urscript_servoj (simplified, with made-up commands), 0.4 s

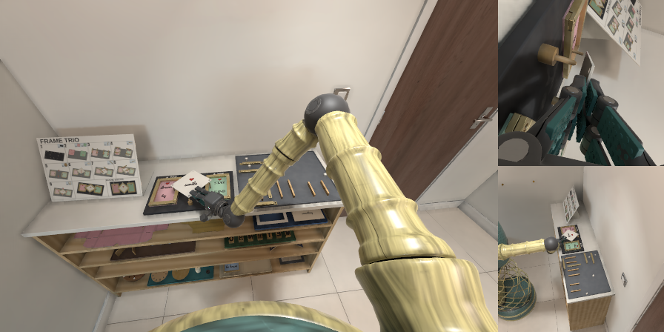R joints 102 10 33 111 -35 67 -121, 741 137 73, 73 68 -9, 6 6 100, 2. Torso joints 713. Base. Head -9 40. Camera 134 -13 720, 75 -11 -65, -15 -99 0
servoj([1.7841, 0.1755, 0.5822, 1.9365, -0.6103, 1.1705, -2.1194])
rq_move(250)
set_torso([0.713])
set_base([0.000, 0.000, 0.0000])
set_head([-0.1486, 0.7046])

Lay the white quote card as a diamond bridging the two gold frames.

servoj([1.7730, 0.1662, 0.5844, 1.9299, -0.5965, 1.1849, -2.1287])
rq_move(254)
set_base([0.000, 0.000, 0.0002])
set_head([-0.1473, 0.7044])
